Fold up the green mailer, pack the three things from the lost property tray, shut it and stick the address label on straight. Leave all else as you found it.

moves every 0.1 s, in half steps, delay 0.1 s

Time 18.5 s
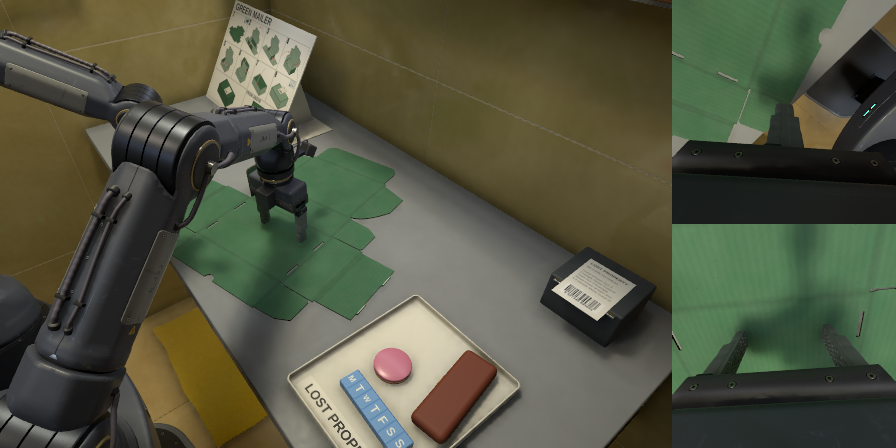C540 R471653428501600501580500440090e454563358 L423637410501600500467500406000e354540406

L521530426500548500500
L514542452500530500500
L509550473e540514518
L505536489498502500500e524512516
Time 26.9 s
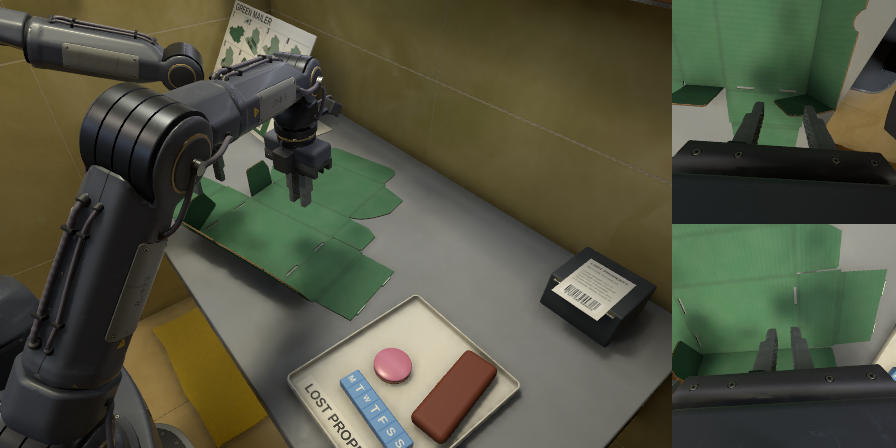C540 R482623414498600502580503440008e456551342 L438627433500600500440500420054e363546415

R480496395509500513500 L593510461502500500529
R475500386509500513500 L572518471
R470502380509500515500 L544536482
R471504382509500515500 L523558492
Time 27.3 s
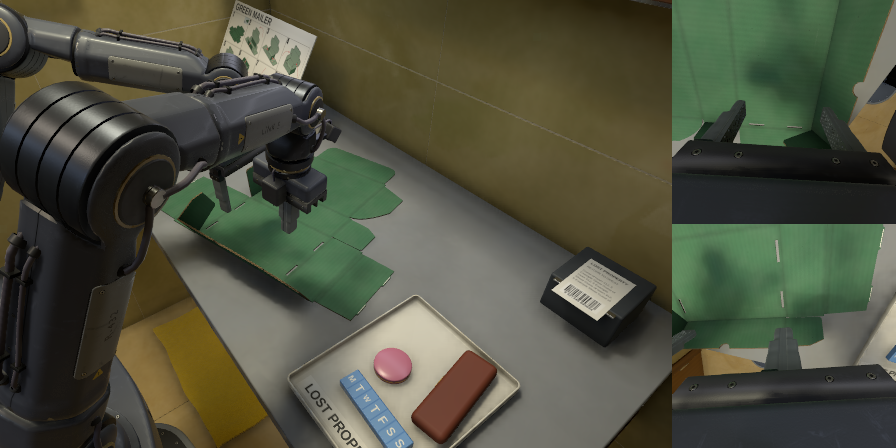C540 R478623391489599509579514441000e456542320 L456630426500600500440500420090e380551415

R476508398509500513500 L508588497
R480514416507500511500 L500606498
R484530441509502511500 L498586500
R488548461513502511500 L498554500
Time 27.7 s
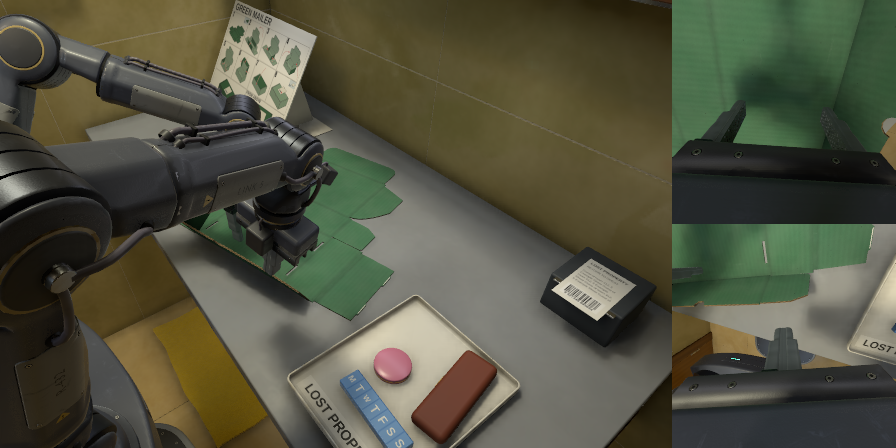C540 R473625371480597516577525442000e452538299 L458649425500600500440500420090e387557418

R492576479519502510500 L498532500
R493594495521504510500 L498528500
R498588504519504510500 L498530500
R505564510515504507500
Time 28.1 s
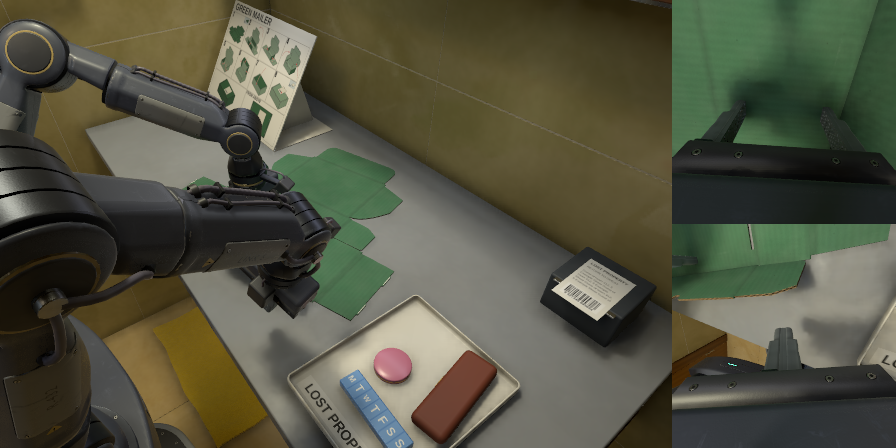C540 R472642367473592530573539445000e454539297 L458653425500600500440500420090e389559419

R505532508
R500510504
R500500502500500500500
R500498500
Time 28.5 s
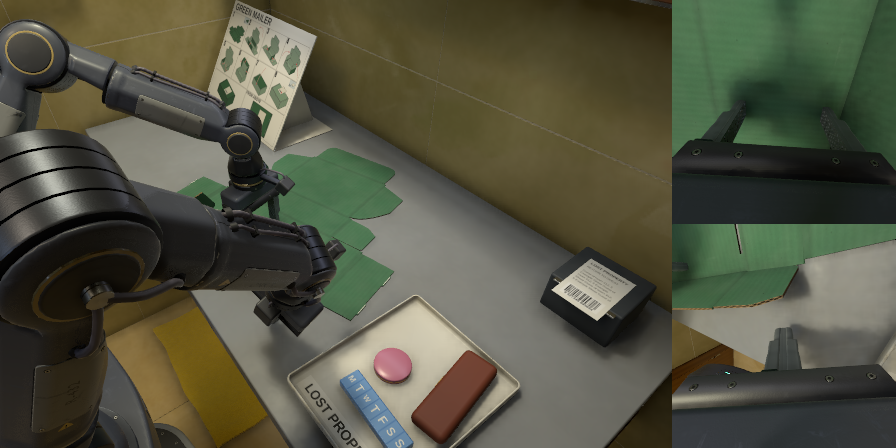C540 R472648369472590534572543446000e459541301 L458653425500600500440500420090e389559419

R502498504
R513506529
R529512553
R550510559502500504500
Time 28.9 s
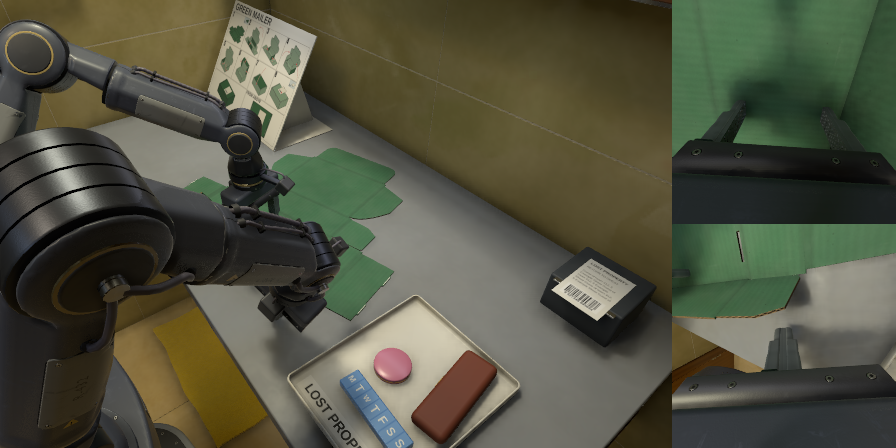C540 R474649372472590534572544446000e461542303 L458653425500600500440500420090e389559419

R561502552505500506500
R553492549500498504500
R529482553492496499500
R510480563481494492500
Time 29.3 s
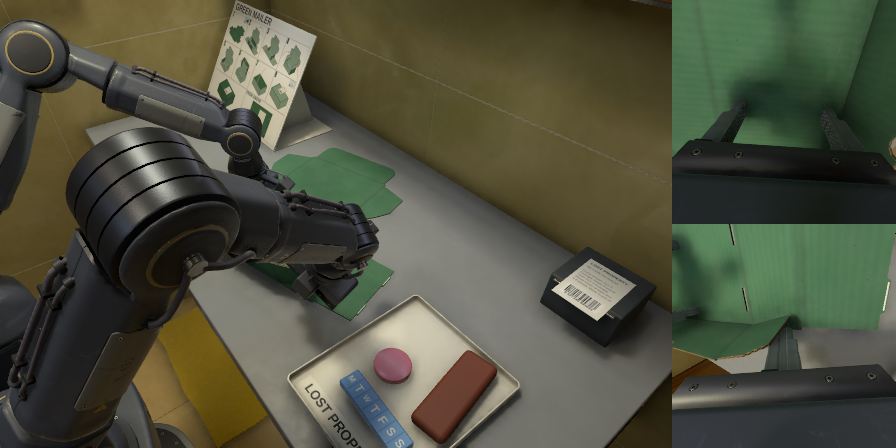C540 R485649384469589534571546447000e469547313 L458653425500600500440500420090e389559419

R495482569475494488500
R477486571477496486500
R464490566485500485500
R451498555493500489500
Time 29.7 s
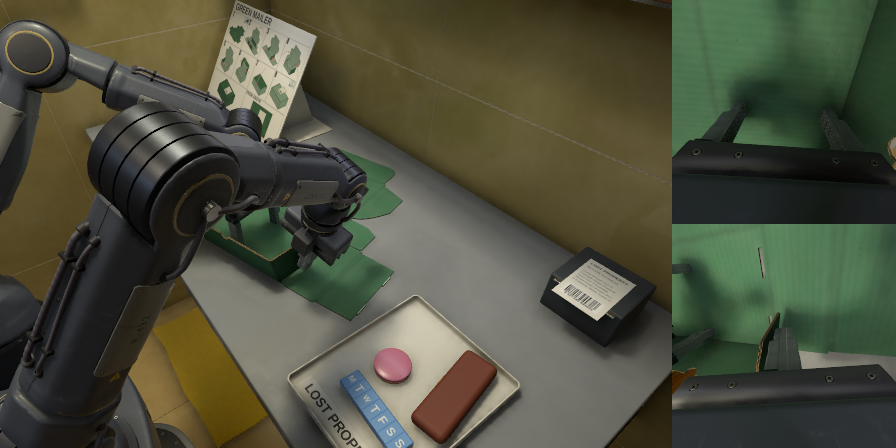C540 R483646398475595518576530443000e466549327 L458653425500600500440500420090e389559419

R444508540
R433514518502500504500
R430516503507502511500
R441514490509500513500
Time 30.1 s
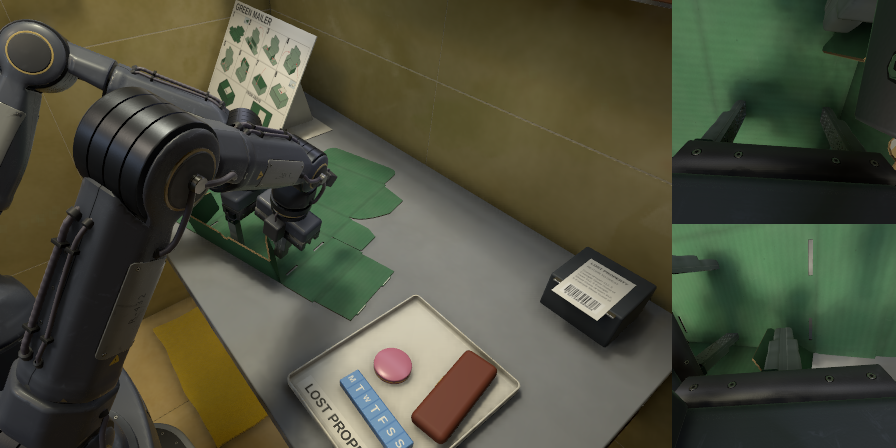C540 R470647405477596517577529443000e460549334 L458653425500600500440500420090e389559419

R460510484507500509500
R481504490505500506500
R502496498500500500500
R541474504491500491500
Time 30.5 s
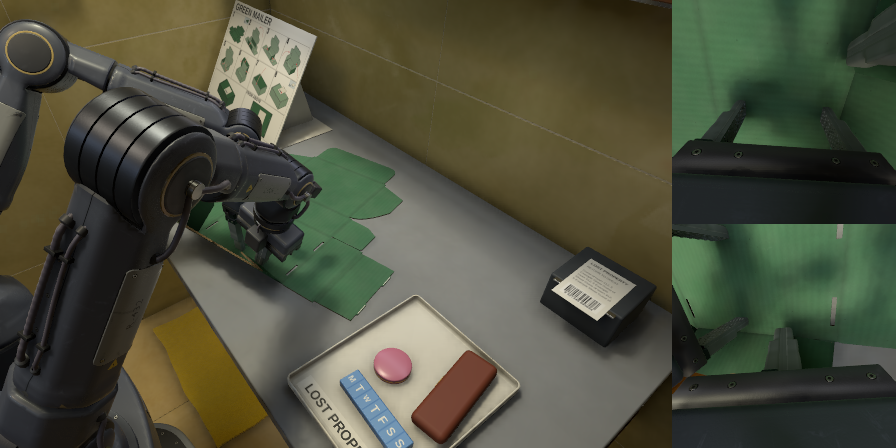C540 R463649403472593522575536444000e461548330 L458653425500600500440500420090e389559419

R573448505484500479500e475492514
R581428482477500470500
R568422459475500466500
R557436462479500470500
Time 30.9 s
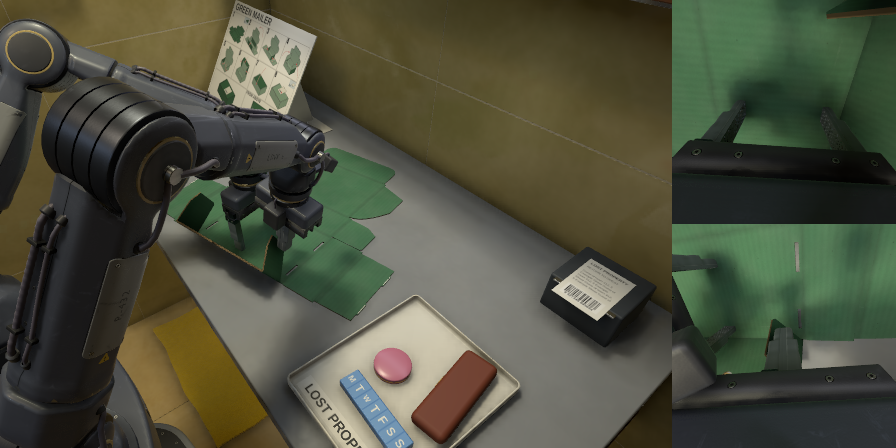C540 R477637401487599509579516441000e456546332 L458653425500600500440500420090e389559419

R548464481484500479500
R557488507491500489500
R573504529
R589516544
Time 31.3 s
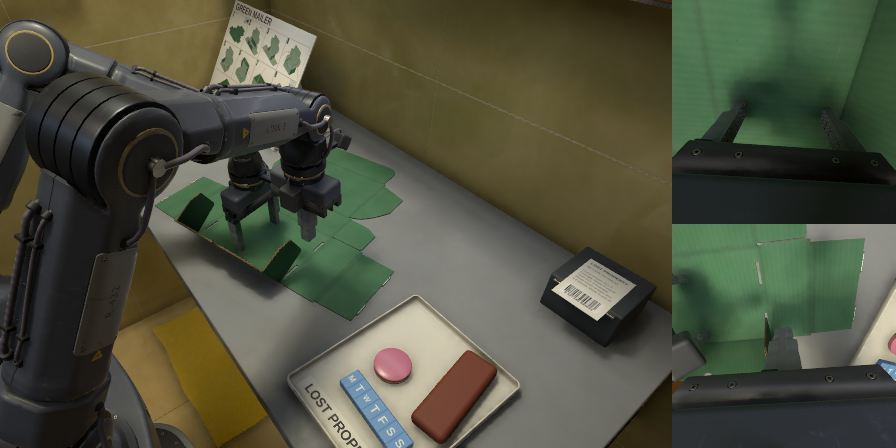C540 R489631399500600500580500440000e453545332 L458653425500600500440500420090e389559419

R597520551
R600522553
R595522551
R578526541
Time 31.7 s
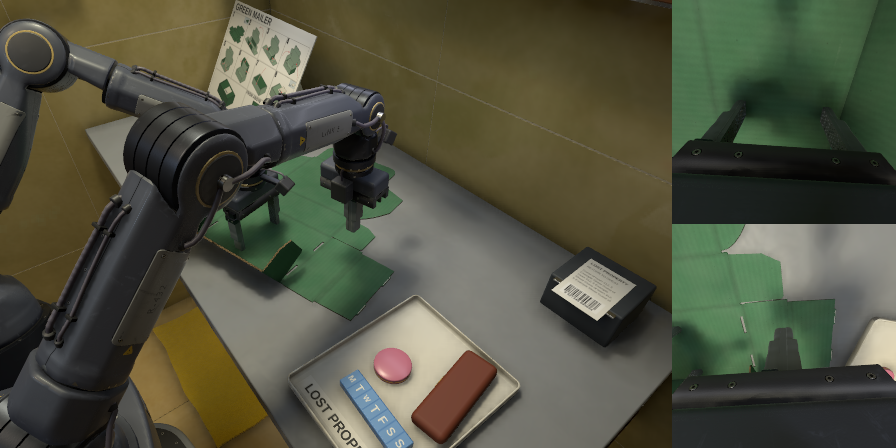C540 R509635409500600500580500440000e463558345 L458653425500600500440500420090e389559419

R555530527
R532546517
R517560510
R507542505
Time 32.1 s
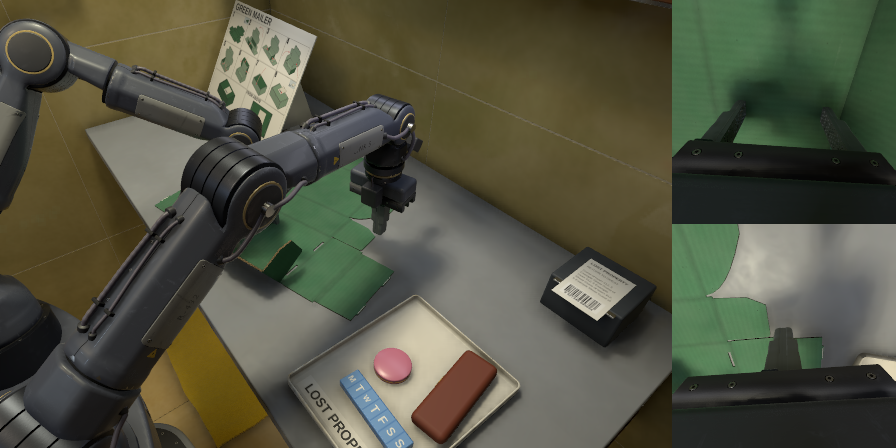C540 R519643415500600500580500440000e471572354 L458653425500600500440500420090e389559419

hold
hold
hold
hold
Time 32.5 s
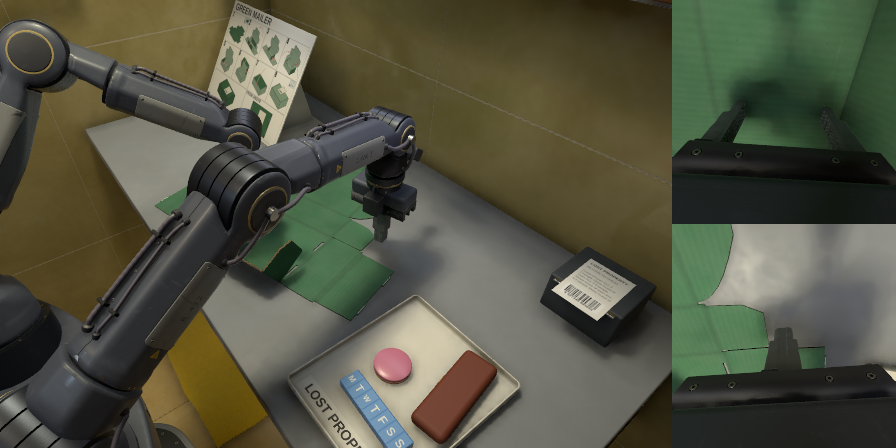C540 R520647415500600500580500440000e472574355 L458653425500600500440500420090e389559419

R498520500500498500500
R496536502
R492536505
R489520509
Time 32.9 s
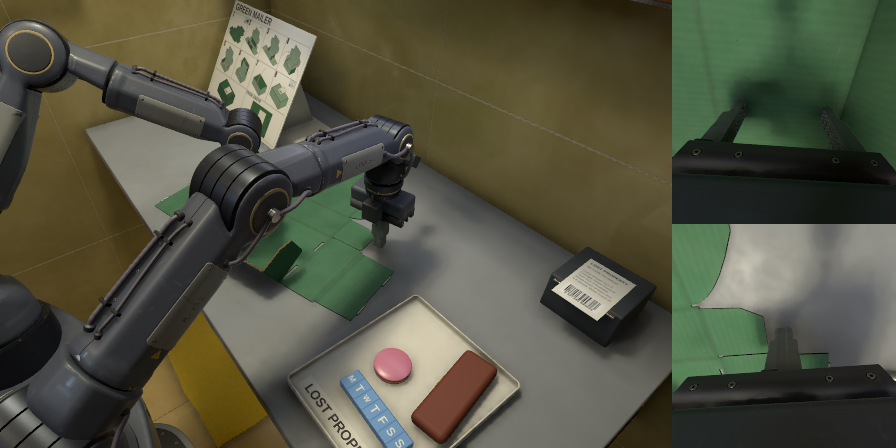C540 R519652415500600500580500441000e472575355 L458653425500600500440500420090e389559419

R487508509
R487500509
R491492507
R496484502
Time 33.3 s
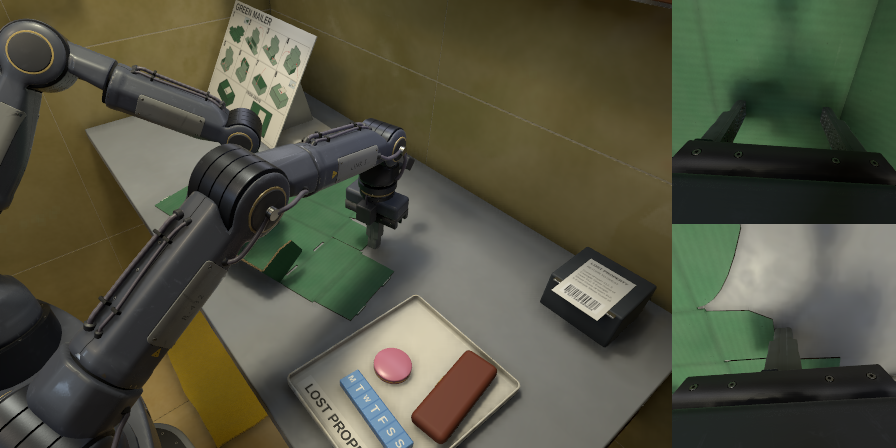C540 R517653417500600500581500441000e472576357 L458653425500600500440500420090e389559419

R496472502
R492462505
R485454509
R481456512
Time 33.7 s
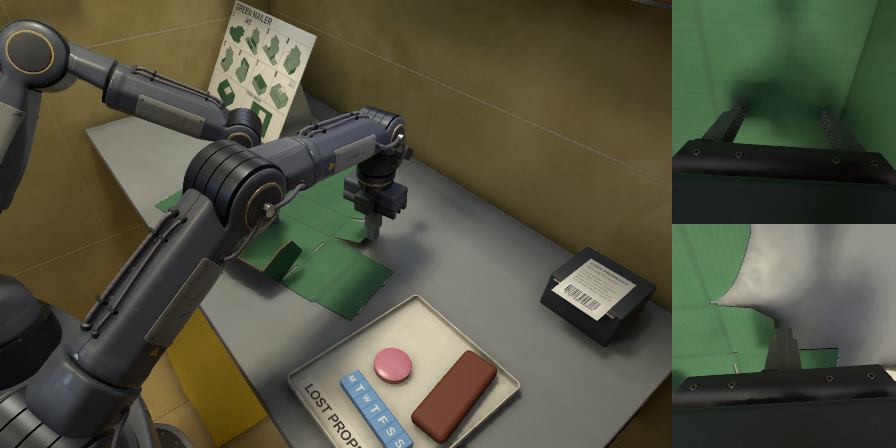C540 R516647418500600500580500441000e471574356 L458653425500600500440500420090e389559419

R498482500505500506500
R519512486507500509500
R530540479509500515500
R519554486512500517500
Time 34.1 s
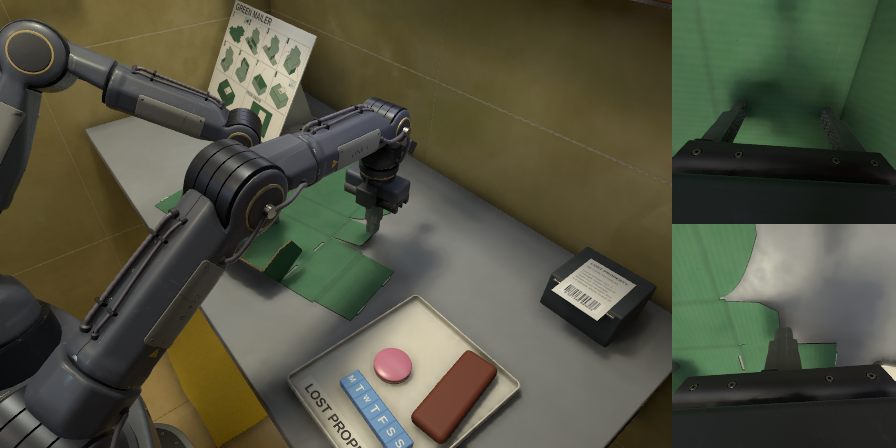C540 R517645418496600503580505441000e471574355 L458653425500600500440500420090e389559419

R498540500511500515500
R477508516509500509500
R472476521507500507500
R472456519505500508500
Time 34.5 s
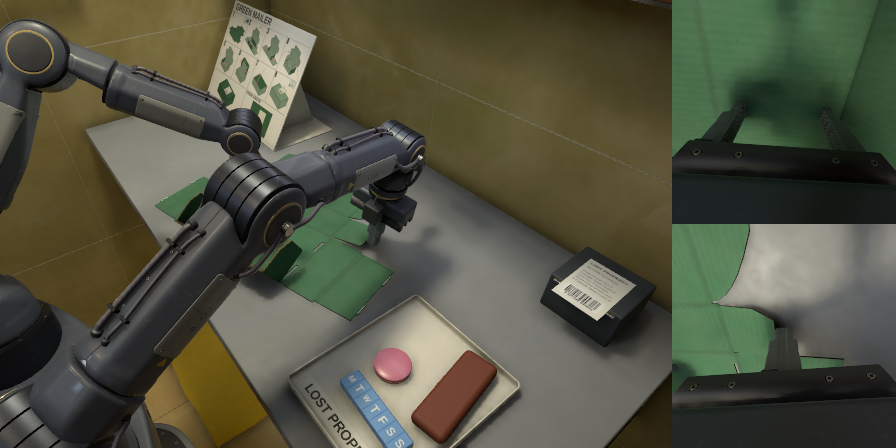C540 R516651418487599510579517441000e476577353 L458653425500600500440500420090e389559419

R460452528505498508500
R449458535505498508500
R436472544505500508500
R438486546505500508500
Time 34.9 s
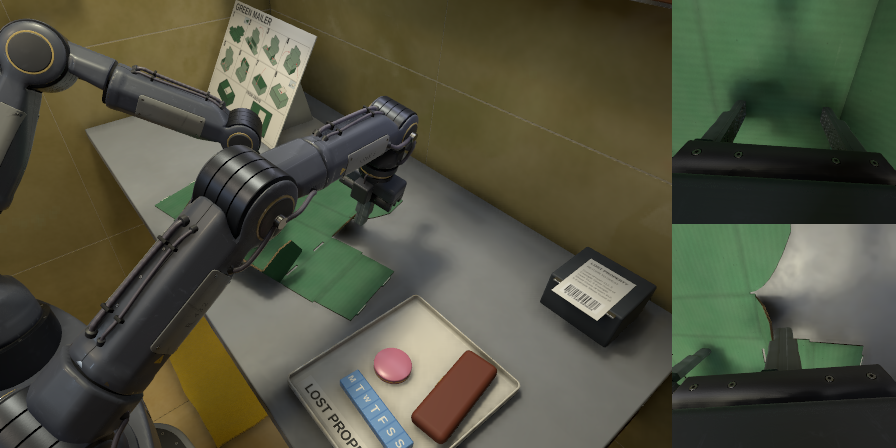C540 R509641423482597513579523443000e474574353 L458653425500600500440500420090e389559419

R440504544507500509500
R444522542509500511500
R451540535509500511500
R462548526507500509500
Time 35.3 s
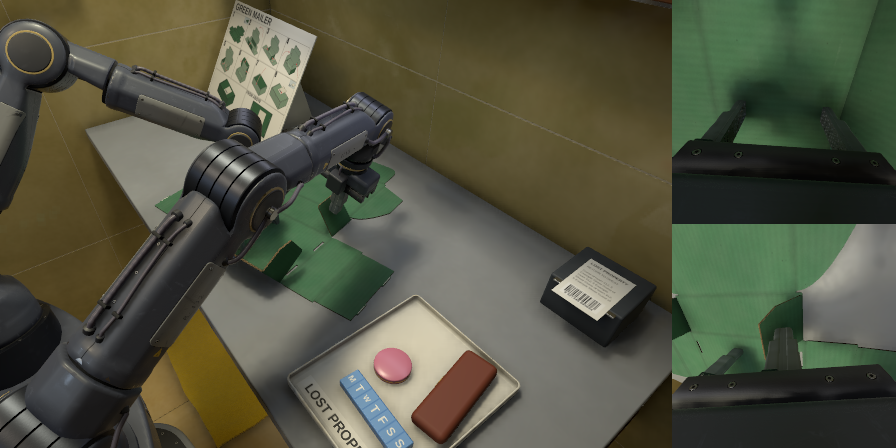C540 R496643433475595518577531444000e471574356 L458653425500600500440500420090e389559419

R477542516505500506500
R489528509502500504500
hold
R504498496500500500540
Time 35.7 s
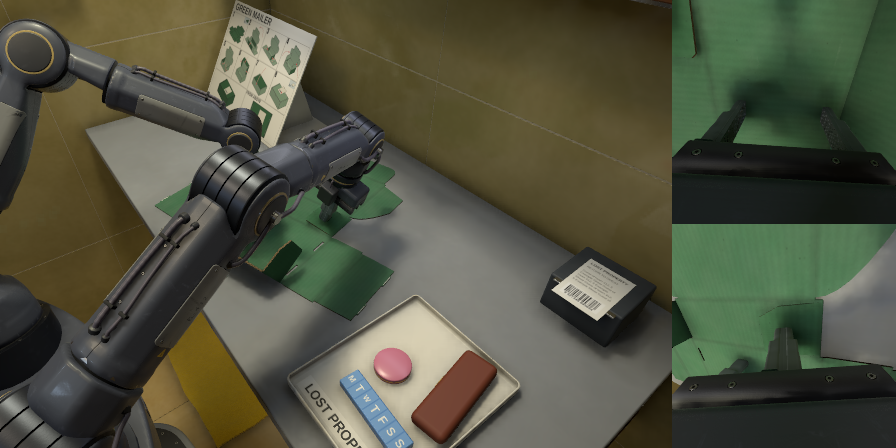C540 R492651436471593521575535445000e472577357 L458653425500600500440500420090e389559419

R528474477495500492540
R554450459489500485540
R556434458486500481540
R541434472486500481540
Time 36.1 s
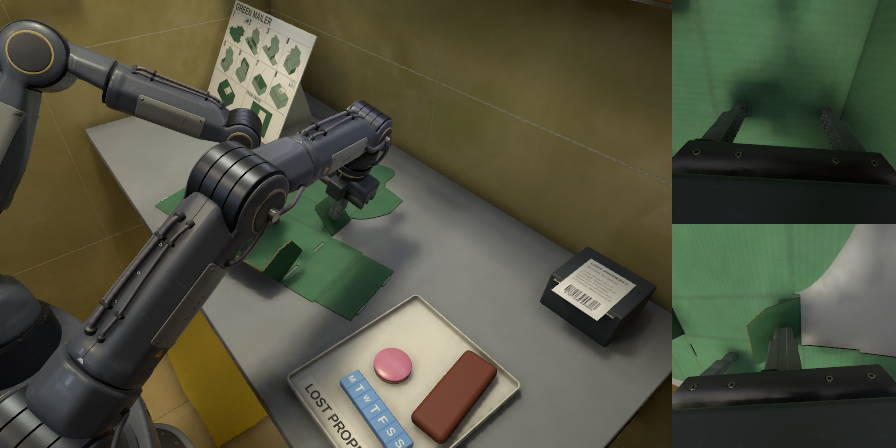C540 R499644430478596516578527443002e472575356 L458653425500600500440500420090e389559419

R523448490490500481540
R513462505496502478527
R508464521499502470500
R507464531501502464500
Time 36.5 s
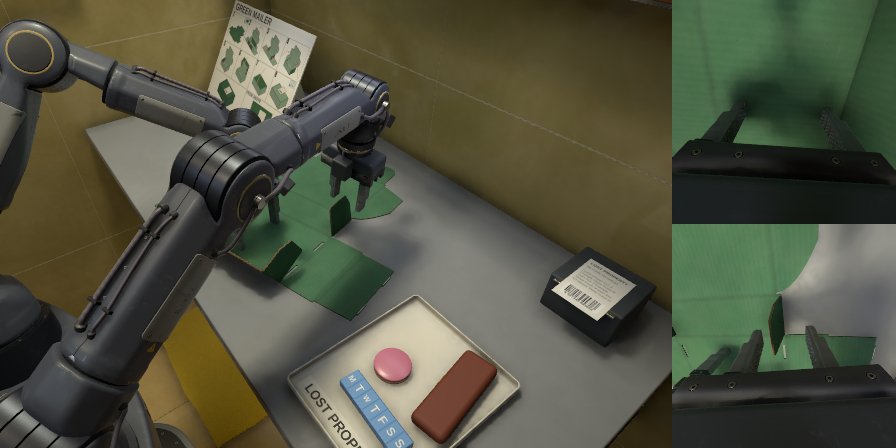C540 R504634429493599511580512441050e468571356 L458653425500600500440500420090e389559419

R504498526501500474500
R501538510501500488490
R500558502
R496552502
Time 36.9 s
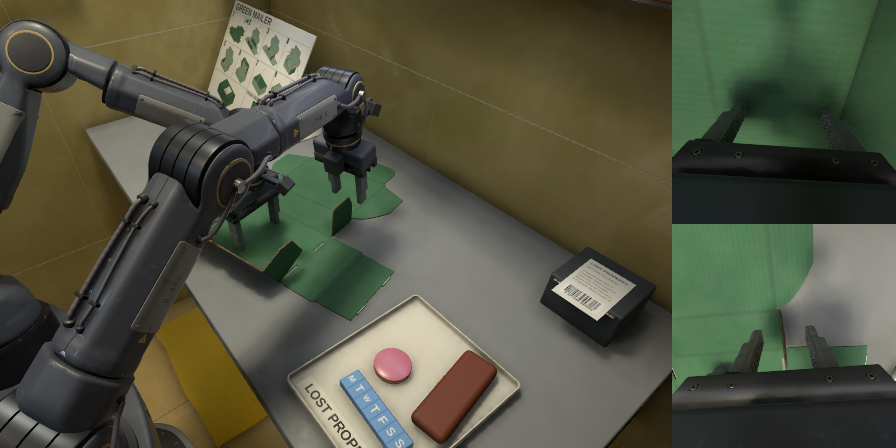C540 R505636433509599511581499441050e462569359 L458653425500600500440500420090e389559419

R496530500
hold
hold
R500500500
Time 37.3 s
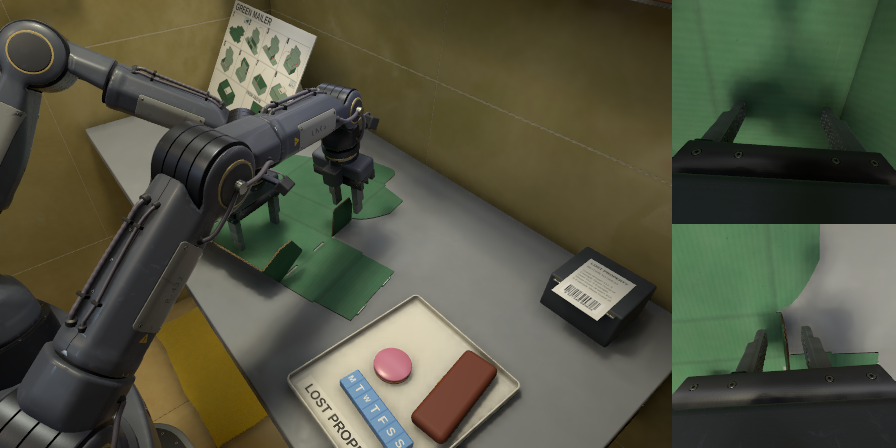C540 R504641433509599511581500441040e462570359 L458653425500600500440500420090e389559419

hold
hold
hold
R500500500500500500494
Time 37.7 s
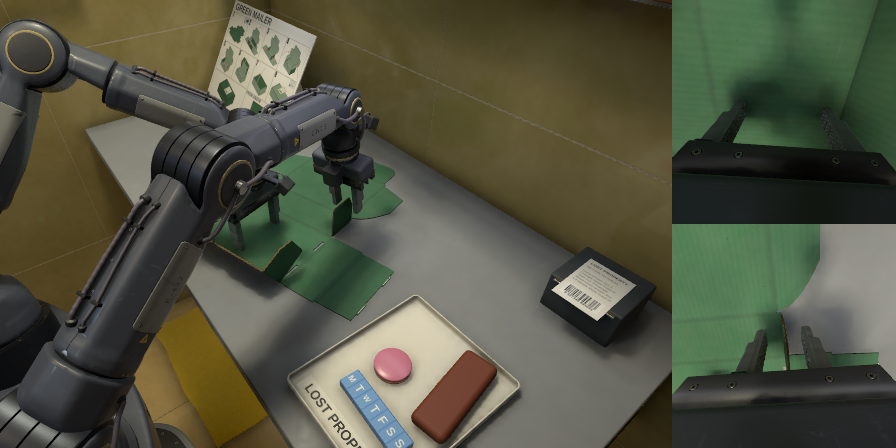C540 R504641434509599511581500441040e462570360 L458653425500600500440500420090e389559419

hold
hold
R500498498500500500494
R500498498500500500494
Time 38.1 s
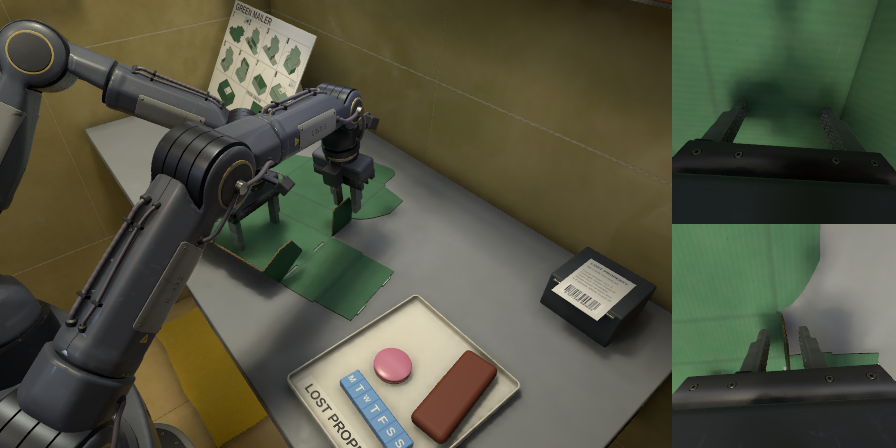C540 R504641434509599511581500441032e462570360 L458653425500600500440500420090e389559419

R500500500500500500494
R500500500500500500494
R500500500500500502494
R500500498500500502494
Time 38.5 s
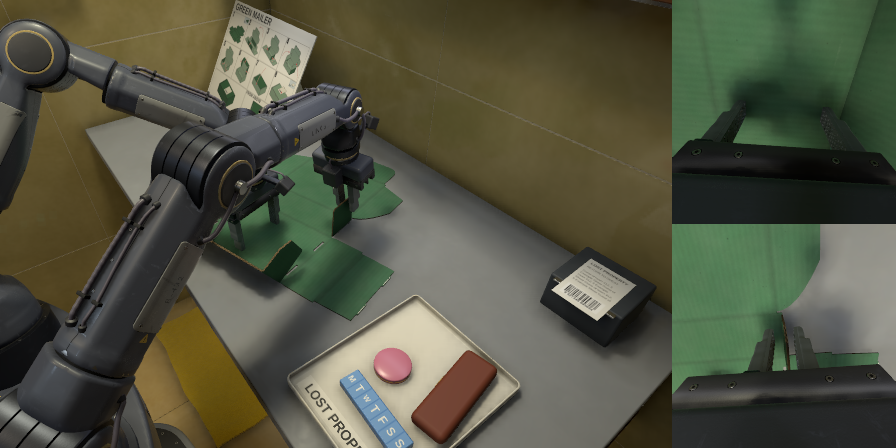C540 R504641434509599511581500441020e462570360 L458653425500600500440500420090e389559419

R500500498500500500494
R500500500500500500494
R500500500500500500495
R500500500500500500497
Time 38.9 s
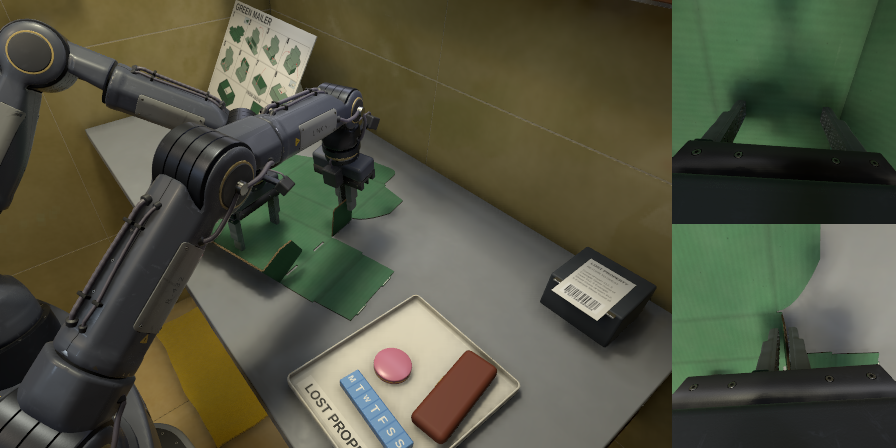C540 R504641434508599511581500441008e462570360 L458653425500600500440500420090e389559419

R500498500500500500497
hold
R502500498500500498497
hold
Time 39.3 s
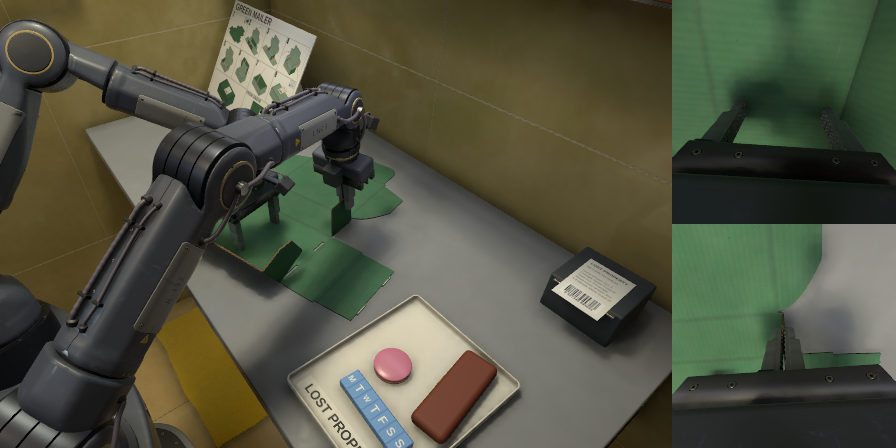C540 R504641434508599511581501441003e462570360 L458653425500600500440500420090e389559419

hold
R499494492500500500504
R490482481502500498500
R481472468504500496500
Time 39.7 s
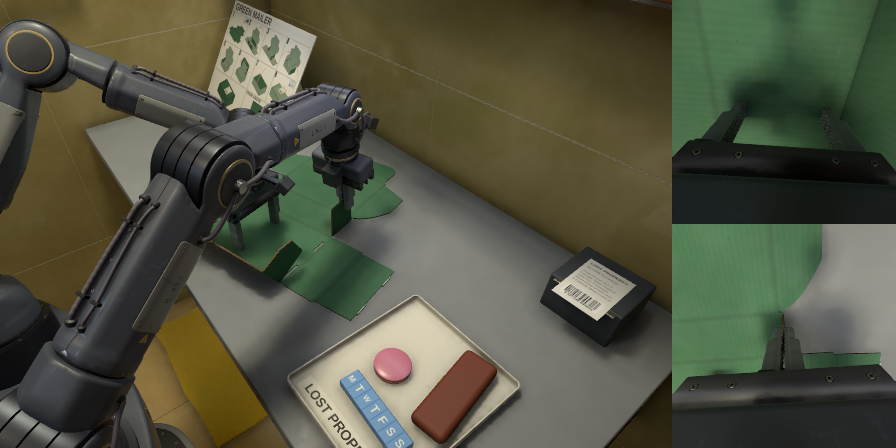C540 R504641434508599513581501441002e462570359 L458653425500600500440500420090e389559419

R472468457503500494500
R467472451507500491504e465432447 L498530500500500500500
R463478445509500491500e460432440
R460490442511500491500
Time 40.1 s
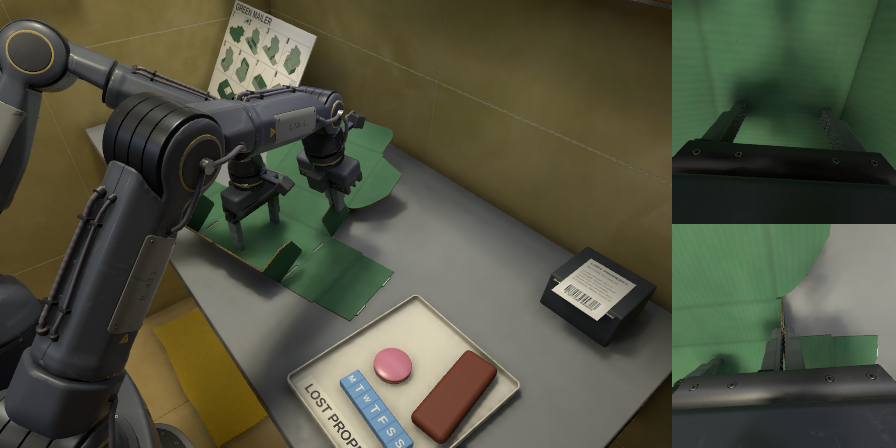C540 R498636426515597520580500441003e457557350 L458653425500600500440500420090e389559419

R458502440511500491500
R458516442511500491500
R461528446511500491500
R468532455505500493500
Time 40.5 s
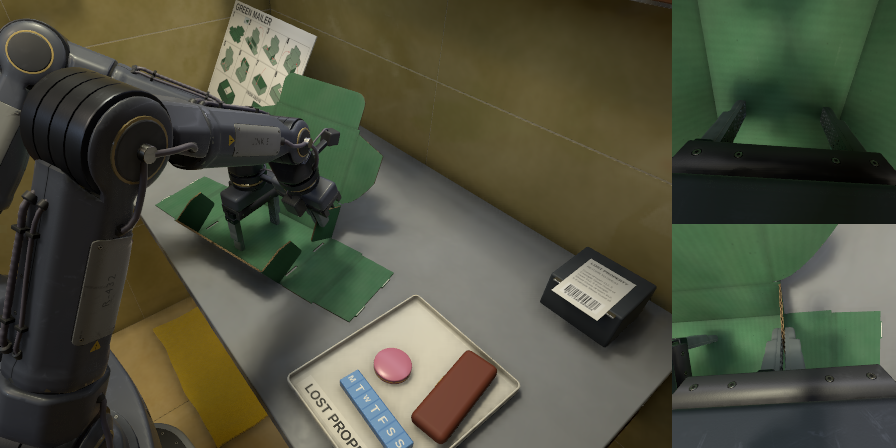C540 R491638416523592532581501441003e450545337 L458653425500600500439500420090e389559419

R477530466
R486520477
hold
R495506490
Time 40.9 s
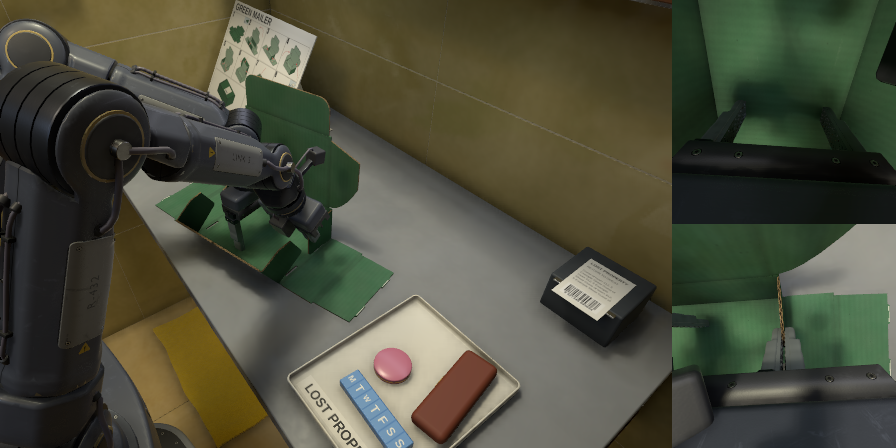C540 R487642411525590535581500441003e446543333 L458653425500600500439500420090e389559419

hold
hold
R495504492496500502504 L496488502
L490446501500498500494
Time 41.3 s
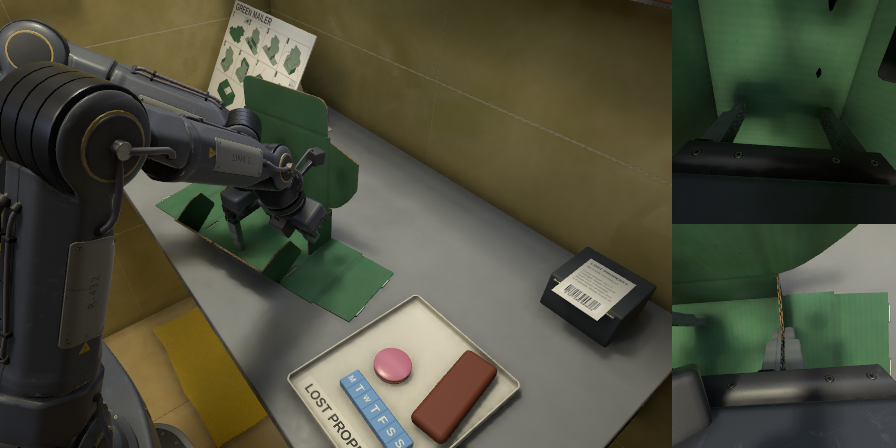C540 R487642411525591534581500441002e446543333 L458653425500600500439500420090e389559419

L474412499
L453404496
L440414500
L434426502500498500494
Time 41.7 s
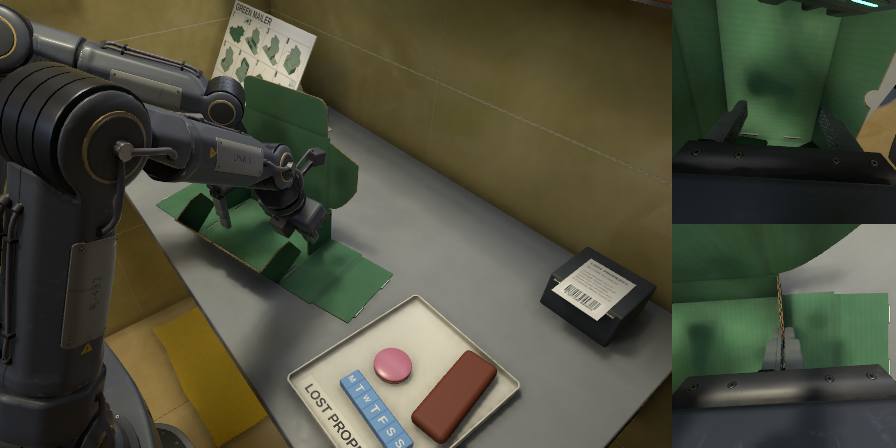C540 R487642410524591534581500441002e446543333 L452636425501600500440501420084e380552416

L428448505503498490500
L424468507508498477494
L423486509511498471500
L429500513511498473494
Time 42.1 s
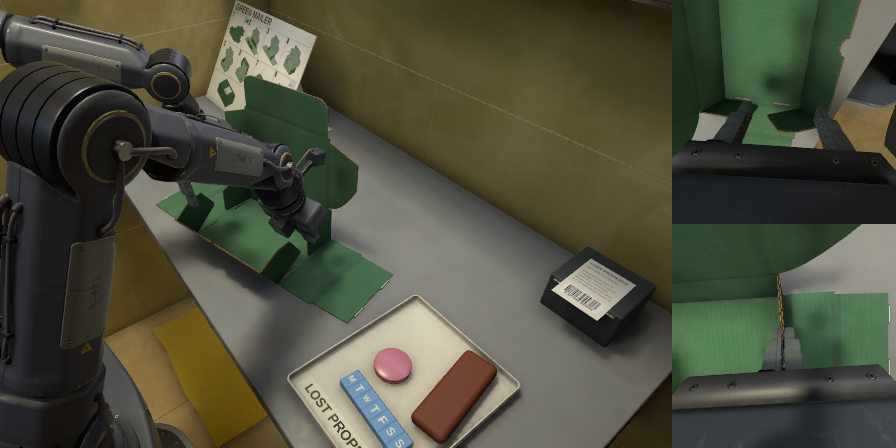C540 R487642410524591533581500441002e446543333 L436626427512599504442510419074e360543411

L455520514506498481500
L485536515503500492500
L515528531
L533512547
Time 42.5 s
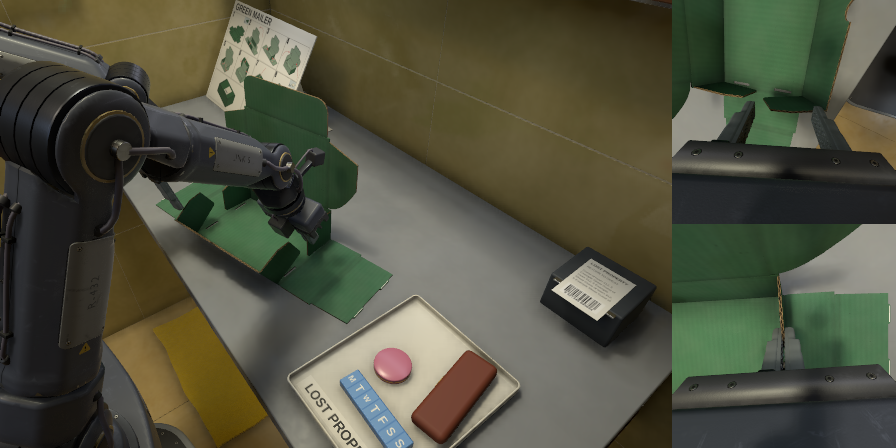C540 R487642410524591533581500441002e446543333 L429631430523597509444521420068e346540406

L539512552496500502500
L535520547492500505500
L523524530483502508500
L511524513477504510500
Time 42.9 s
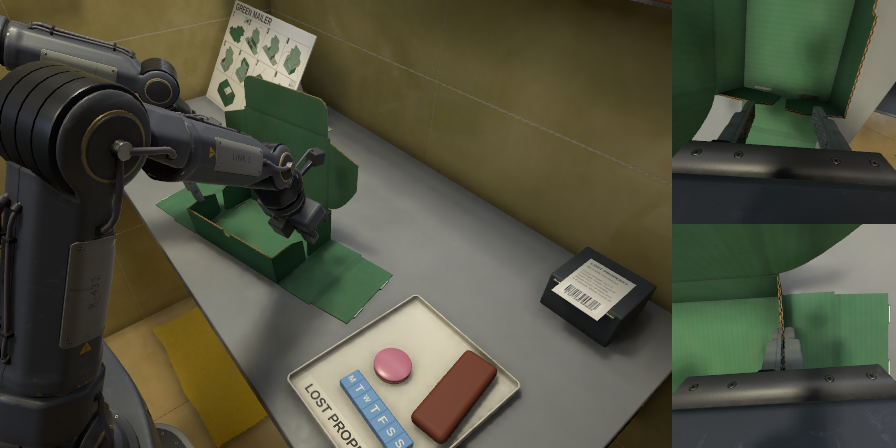C540 R487642410524591533581500441002e446542333 L437634441521598504444516419068e355544413

L504520500482504506500
L504516496494502503494
L507514493502500500500
L511516489504500498500
